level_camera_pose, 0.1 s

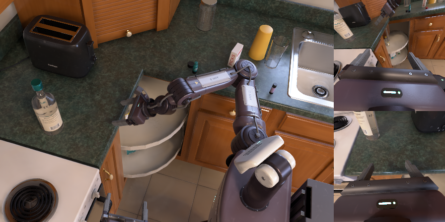R -115 1033 748, -81 55 20, 24 0 97, 91. L -64 1032 394, 1 31 95, 95 29 -10, 110. Camera 1494, 5 80 59, 100 -6 0
R471758437419555520524500597091 L484758348501531595595529490110

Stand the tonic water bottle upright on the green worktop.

R479767443421556522527499596091 L484758348500531595595529490110
